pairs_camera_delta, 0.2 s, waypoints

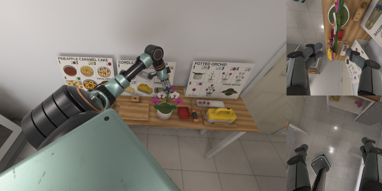R 568 313 -13, 46 57 68, 22 66 -71, 126, tips 0 -75 146, 12 74 147, -12 74 147. L 150 -48 752, 43 64 64, 4 -72 69, 56, tips 0 37 145, 12 -36 146, -12 -36 147. Base. Head 50 50. Camera 833, 0 -64 -77

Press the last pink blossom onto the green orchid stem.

R: position x=+0 y=+0 z=+0 thumb thumb_x=+0 thumb_y=+0 thumb_z=+0 index index_x=+0 index_y=+0 index_z=+0 middle middle_x=+0 middle_y=+0 middle_z=+0 | L: position x=-3 y=-10 z=-11 grip=+1 thumb thumb_x=+0 thumb_y=+0 thumb_z=+0 index index_x=+0 index_y=+0 index_z=+0 middle middle_x=+0 middle_y=-1 middle_z=+0 | base forward=+0 left=+0 turn_left=+0.0 | head pan=-0.1 tilt=+0.0
